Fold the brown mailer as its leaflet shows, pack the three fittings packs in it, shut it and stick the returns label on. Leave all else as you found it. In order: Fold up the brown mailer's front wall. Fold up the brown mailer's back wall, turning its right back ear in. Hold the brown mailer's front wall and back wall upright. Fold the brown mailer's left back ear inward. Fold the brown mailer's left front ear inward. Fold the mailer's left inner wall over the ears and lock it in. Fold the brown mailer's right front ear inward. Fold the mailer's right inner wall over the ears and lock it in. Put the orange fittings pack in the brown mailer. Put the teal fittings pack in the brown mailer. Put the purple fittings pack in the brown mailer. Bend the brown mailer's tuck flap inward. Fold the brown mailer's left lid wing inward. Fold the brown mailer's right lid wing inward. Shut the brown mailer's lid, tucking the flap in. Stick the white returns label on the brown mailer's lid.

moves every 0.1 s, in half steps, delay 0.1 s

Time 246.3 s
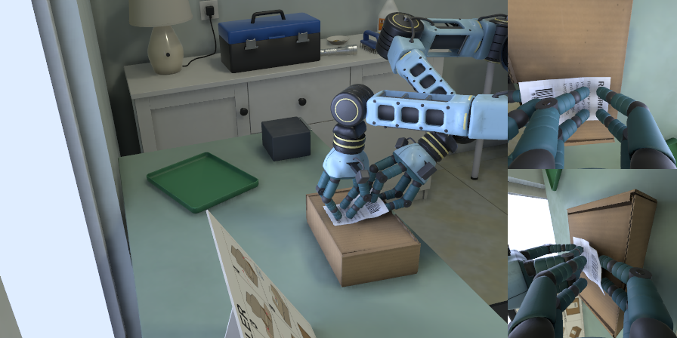C527 R553640482424564485563577512015t519485631i519515631m481519631r481485631e580579561 L535643478492600499402491481008t519513631i519488631m481488631r481513631e609585447

R538492506m500499500
R551494508 Li500491503m500491503
R559494511
R553492516m500499500
R539486527m500498500
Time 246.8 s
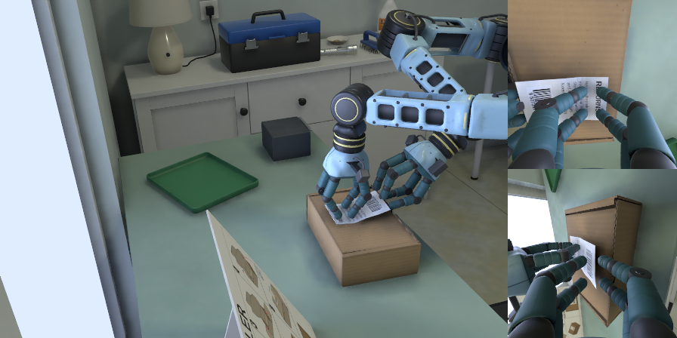C527 R560639484424564485562577512015t519485631i519515631m481518631r481484631e581577560 L535643478492600499402492481011t519513631i519486632m481486632r481513631e609585447

R528474545 Lm500494502
R513462561500500494500 Li500494502
R498456575500500489500
R475458585500498476500
R451462597499496460500e514482648
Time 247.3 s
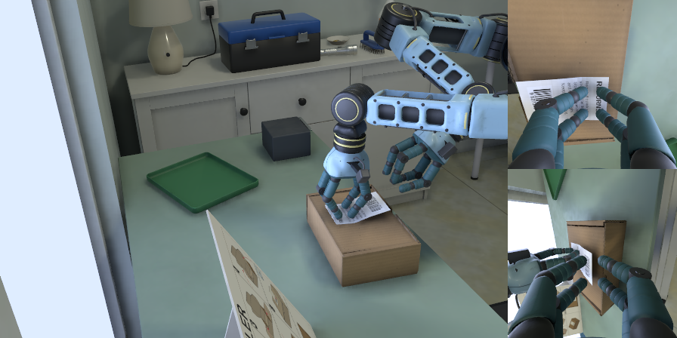C527 R565633493426565485564576512015t519485631i519515631m481516631r481485631e580574569 L535643479492600499402492481010t519513631i519486631m481486631r481513631e609585447

R429464606499494449500
R419464613498492442500
R416462613495492439500 Lm500495502
R416464613495492439500 Li500495502
R422466602495492445500
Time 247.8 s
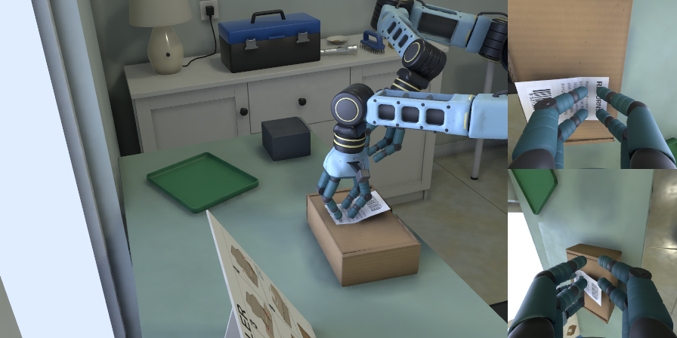C527 R551626516456588482587547515015t519485631i519515631m481516631r481485631e586574603 L535643479492600498402492481010t519513631i519486631m481486631r481513631e609586447

R433472589496492452500
R451480565497494465500
R472490537 Lm500496502
Li500496502
R497498503502500496500
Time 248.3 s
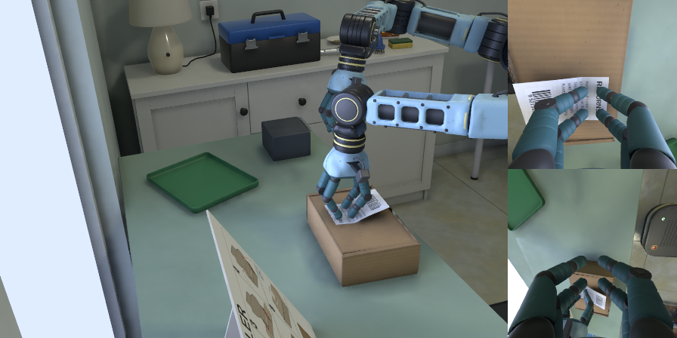C527 R541622530482596478596523518015t519485631i519515631m481516631r481485631e588576608 L535643479492600498402492481010t519513631i519486631m481486631r481513631e609586447

hold
hold
hold
hold
hold
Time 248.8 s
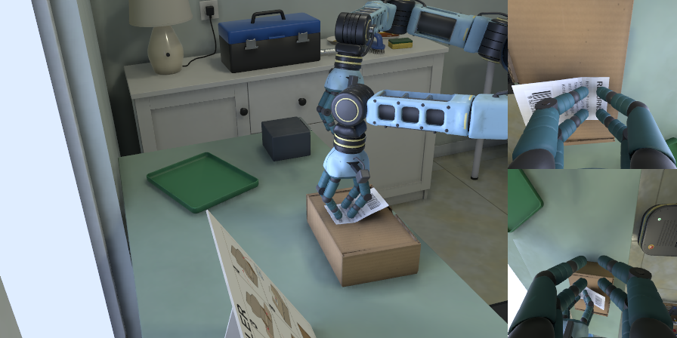C527 R541621531483596479596521519015t519485631i519515631m481516631r481485631e588576608 L535643479492600499402492481010t519513631i519487631m481487631r481513631e609586447

R499502496
R497504494
hold
hold
hold
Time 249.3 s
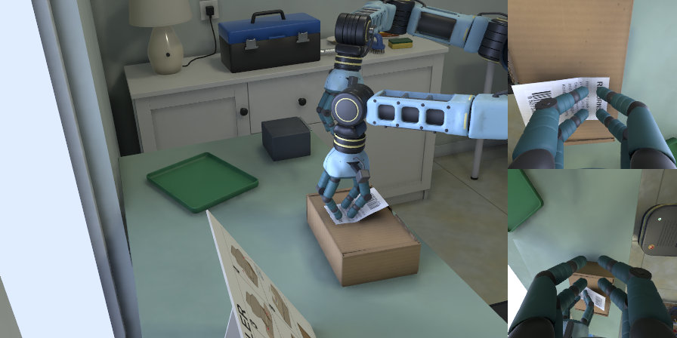C527 R540622530483596479596521519015t519485631i519515631m481516631r481485631e588576607 L535643479492600499402492481010t519513631i519487631m481487631r481513631e609586447

L500498500
L503482500500500500500
L515476502502500496500m500496502
L534476504500500492500
L546486506500500489500i500499500m500502499
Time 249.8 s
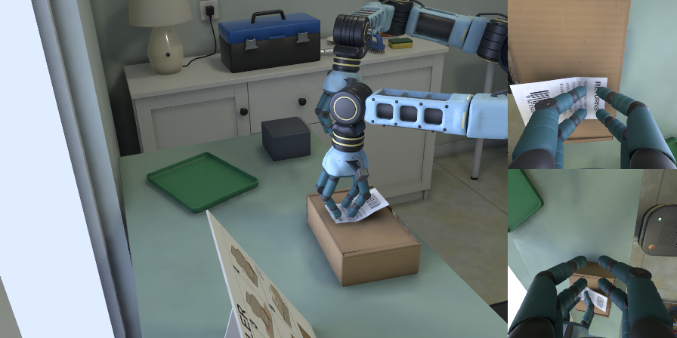C527 R539622530484596479596520519015t519485631i519515631m481516631r481485631e588576608 L536641479493600499402493481013t519513631i519483633m481483633r481513631e609584446

L546500506502500487500i500501500m500503498e505494485
L534520504i500502499m500503498
L521534502i500503499m500502499
L511530500i500503499
L507518499
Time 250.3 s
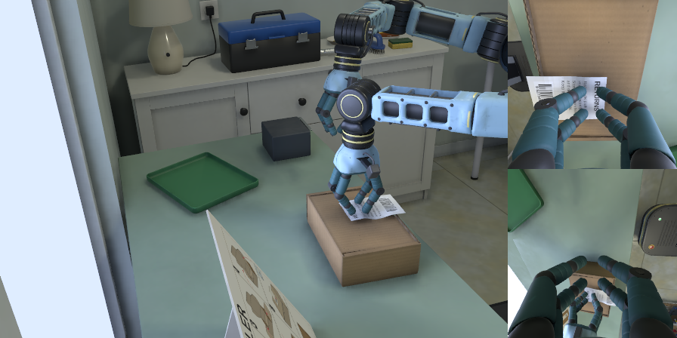C527 R540622530483596479596521519015t519485631i519515631m481516631r481485631e588575608 L542643480499600500402499481011t519513631i519485632m481486631r481513631e610584443

Li500502499
L503510497
L503494497
L507480499t500498499i500505498m500503499r500497499
L523474501t500495498i500511496m500508497r500492497
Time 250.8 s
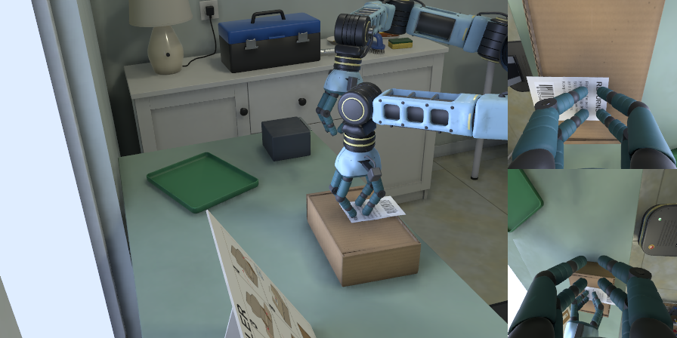C527 R540622530483596479596521519015t519485631i519515631m481516631r481485631e588576608 L543643480499600500402499481011t519514631i519486632m481487631r481513631e610584443

L539476504t500493497i500515494m500513495r500488495
L548490508i500510496m500510496
L546502506t500504503i500492503m500494503r500506503
L534520504t500504503i500491503m500493503
L521532502
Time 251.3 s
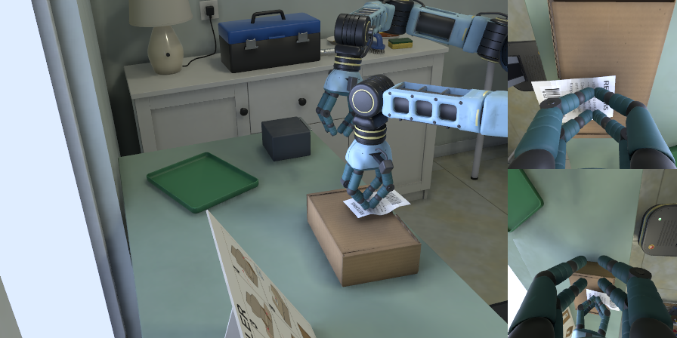C527 R540622530483596479596521519015t519485631i519515631m481516631r481485631e588576608 L549640481499600500402499481000t519509629i519495629m481493629r481507629e612582437

L510530502r500503501
hold
Lm500498500
L503506500t500501500
L503486500m500497501
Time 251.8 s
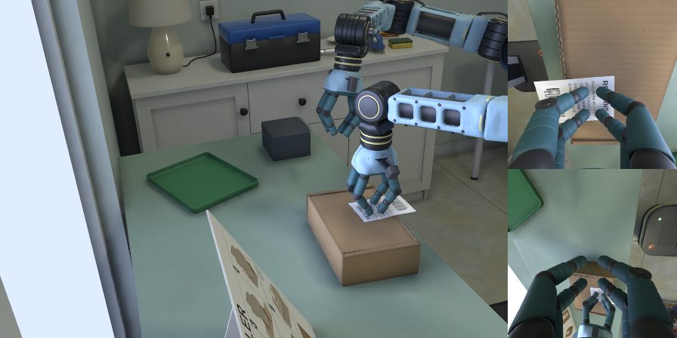C527 R540622530483596479596521519015t519485631i519515631m481516631r481485631e588576608 L551643482499600500402499481008t519513631i519488631m481489630r481512631e613583436

L503462497
L503440492
L506434480501500501500m500499500
L512444459504500504500m500501500
L515458434504500507500m500501500
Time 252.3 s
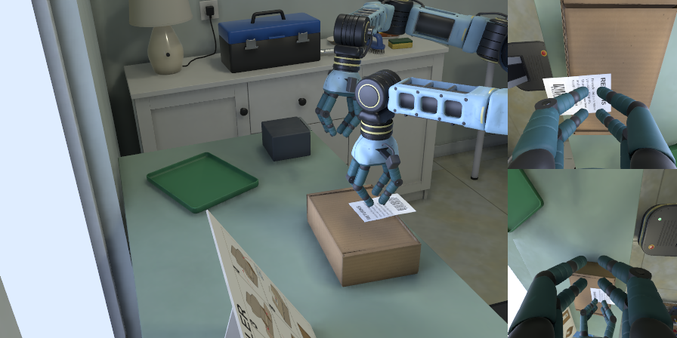C527 R540622530483596479596521519015t519485631i519515631m481516631r481485631e588576608 L551636481499600500402499481010t519513631i519487631m481486631r481513631e613580435

L518468404507500510500
L522472382508502512500
L525472368508502514500
L527472361508502514500
L528472360508500514500
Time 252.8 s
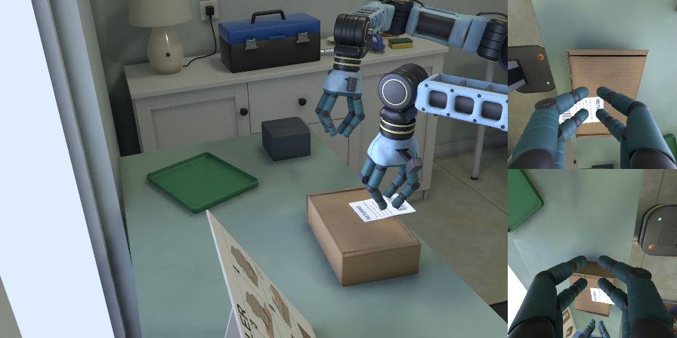C527 R540622530484596479596521519015t519485631i519515631m481516631r481485631e588576608 L555629460491599505402492482010t519513631i519487631m481487631r481513631e627578414

L528474360508500514500
L527474364508502514500
L525476368508502514500e579504447
L523478383507502513500
L519480406505500512500
